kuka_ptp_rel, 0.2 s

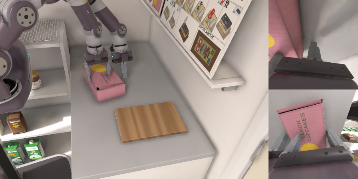R joints -31 51 -4 107 -9 27 -54, 425 8 85, 3 -6 -100, -100 -5 -2, 86. L joints -10 68 0 73 35 40 -108, 561 21 39, 0 -38 -93, 100 0 0, 0. Torso joints 807. Base. Camera 223 -825 683, 33 71 -63, 92 -40 4

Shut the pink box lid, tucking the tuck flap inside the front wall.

R: PTP_REL {A1 0.25, A2 0.36, A3 -0.10, A4 -0.52, A5 1.44, A6 0.75, A7 -1.66}
R: GRIP(85.8)
